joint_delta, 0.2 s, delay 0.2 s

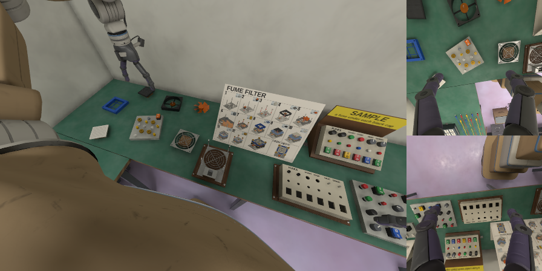R joints 147 59 -130 135 -79 26 69, 271 -364 312, 0 0 -100, 0 100 0, 126, tips 0 -74 146, 0 74 147. L joints 132 49 -142 74 -80 30 -164, 401 511 307, 0 0 -100, 1 -100 0, 123, tips 0 70 146, 0 -69 147. Torso joints 587. Base. Head 28 55. Camera 80 34 645, 50 27 -82, 47 -88 0

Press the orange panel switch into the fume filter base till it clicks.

Ri500500500 L427522523500564447585469t500487500i500519500
